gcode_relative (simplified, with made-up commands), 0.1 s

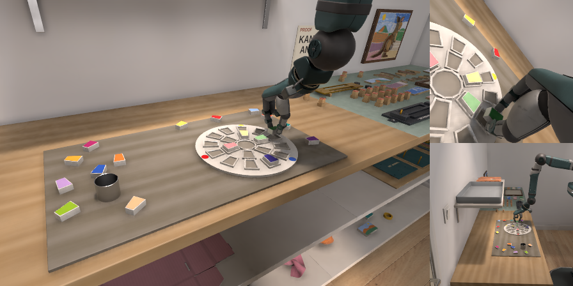R 560 -87 48, 2 -14 -99, 100 -1 2, 7, tips 15 31 124, 16 62 126, 7 44 67. Base. Camera 134 352 318, 74 -46 -48, -51 -86 4

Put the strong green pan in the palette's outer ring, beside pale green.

G91 G1 X0.3 Y-1.0 Z-3.2 A1.1 B-0.2 C-1.4 S0.0
